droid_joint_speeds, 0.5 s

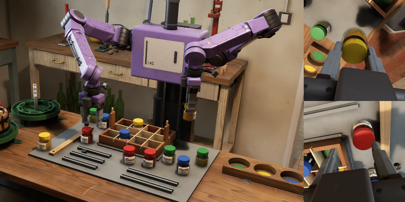R joints 118 29 48 95 94 73 -147, 526 -149 110, 0 1 -100, -4 -100 -1, 60. L joints 156 47 30 126 -35 -80 8, 402 227 216, 0 1 -100, -90 -43 0, 43. Torso joints 744. Base. Camera 1813 606 789, -87 -34 -36, -38 92 6

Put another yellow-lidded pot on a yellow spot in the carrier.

[0.00, 0.01, 0.00, 0.00, 0.00, 0.00, -0.01, 0.36, -0.39, -0.51, 0.38, -0.35, 0.11, 0.11, -0.16, 0.65, 0.001, 0.000, 0.000, 0.000]
